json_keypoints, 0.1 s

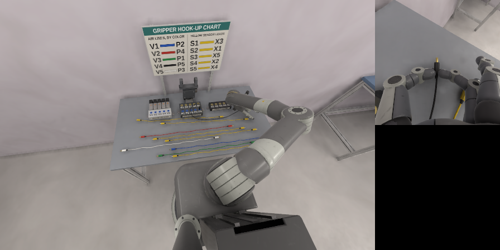R 625 -420 884, 21 -64 -74, -89 -43 13, 5, tips 0 -17 158, 30 98 175, 0 12 160, -30 106 172. Base. Camera 7 146 1760, 51 -8 -86, -15 -99 0
{"arm": {"points": [600.3, -342.8, 972.9, 636.2, -414.3, 882.6, 613.6, -425.3, 885.8], "thumb": [0.0, -16.9, 158.0], "index": [30.3, 97.6, 174.8], "middle": [0.0, 11.7, 160.1], "ring": [-30.3, 105.8, 171.7]}, "base": [0.0, 0.0, 0.000]}

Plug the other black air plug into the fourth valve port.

{"arm": {"points": [581.5, -319.6, 1001.0, 613.1, -388.2, 907.3, 595.1, -396.6, 909.4], "thumb": [0.0, -0.4, 147.1], "index": [30.3, 94.4, 176.1], "middle": [0.0, -14.1, 142.0], "ring": [-30.3, 108.4, 170.0]}, "base": [-0.2, 0.0, 0.000]}
